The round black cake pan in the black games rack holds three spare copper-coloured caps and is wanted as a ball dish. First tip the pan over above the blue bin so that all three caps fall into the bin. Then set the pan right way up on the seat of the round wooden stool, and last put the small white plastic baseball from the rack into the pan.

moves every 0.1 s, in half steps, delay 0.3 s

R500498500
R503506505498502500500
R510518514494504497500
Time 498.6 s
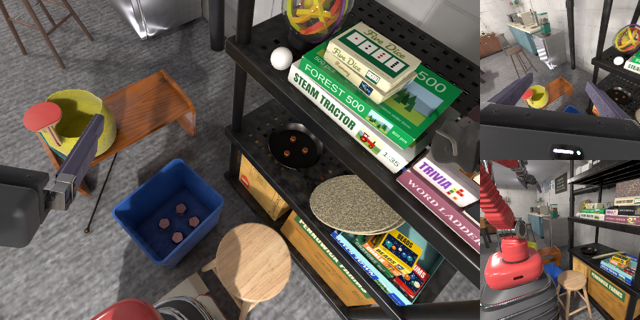C560 R446570309493540591596528495128

R520538532489506494500
R534560549483510491500
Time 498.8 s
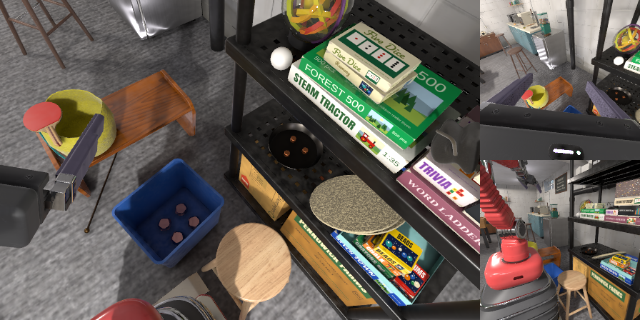C560 R446571310493541591596528495128

R544578561478512488500
R549586564476514487500
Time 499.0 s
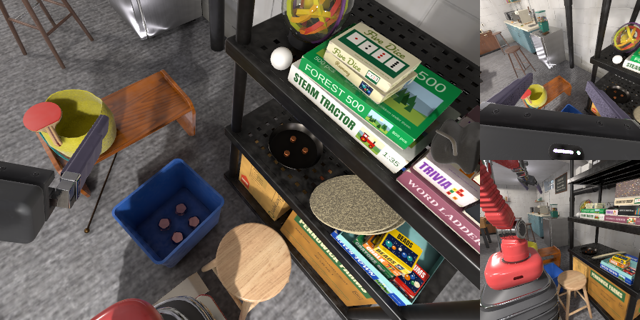C560 R448574312496544590596525492128

R553588565476514487500
R557588564476514485500
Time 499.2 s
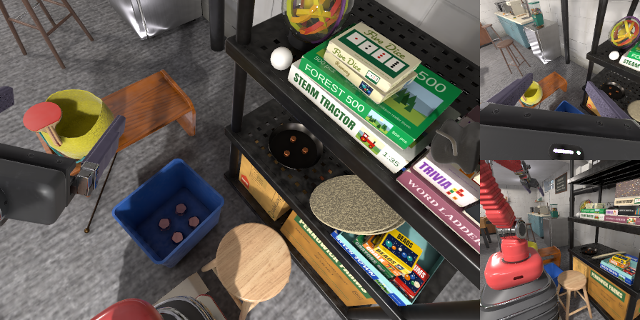C560 R452582318501551586597521486128

R558588562479512484500
R558586560479512484491
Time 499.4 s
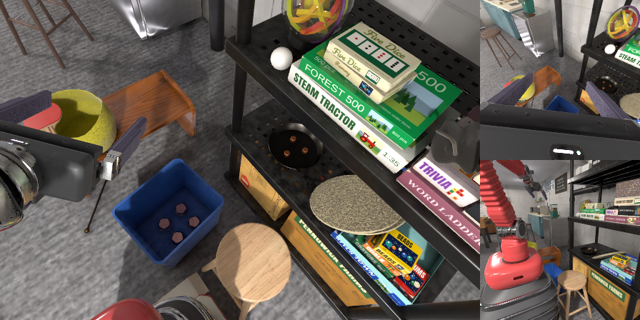C560 R457591325508558581597515480128

R558584560481512484500
R560584560483512485481
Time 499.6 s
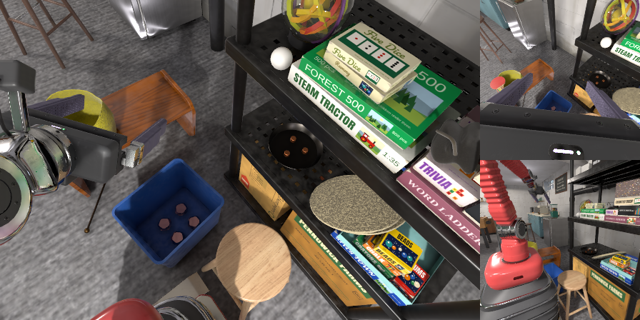C560 R463600331514563576597508475128

R560584560483510485500
R560584560485508485476
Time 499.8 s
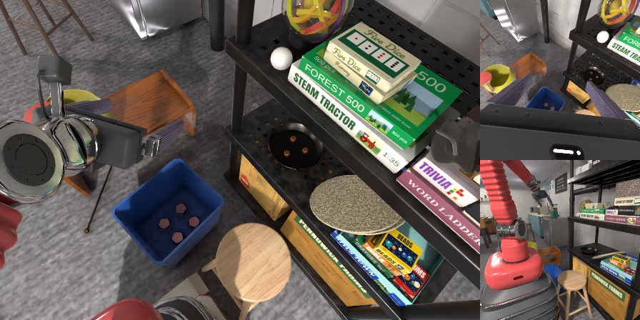C560 R468609337521568570596501471128

R558582560485508485500
R558580560486506485481
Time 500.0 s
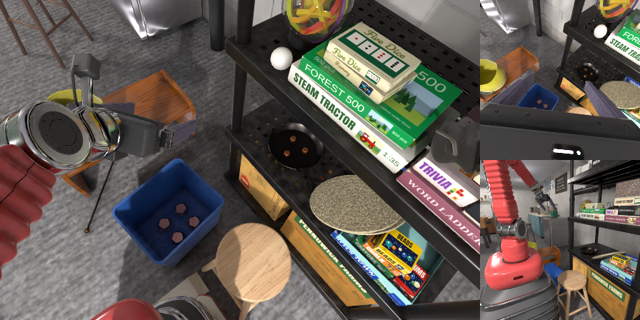C560 R474618343527571565595494468112

R558582560488506486500
R558582558490504486482
